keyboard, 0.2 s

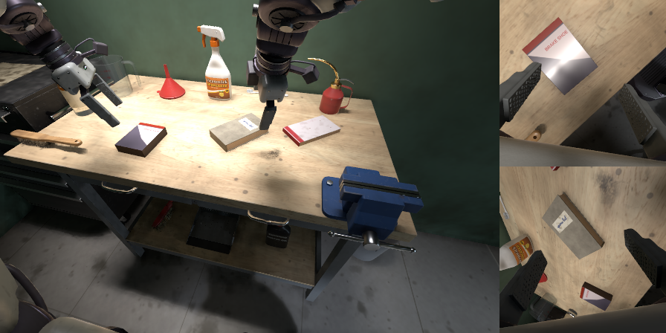R 30 267 480, -9 89 45, 11 46 -88, 104. L -367 304 516, 32 94 11, 34 0 -94, 104. Camera 1358, 0 71 71, 100 0 0

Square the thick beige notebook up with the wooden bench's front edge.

R> a17 f7 w33 i6 q19 l9
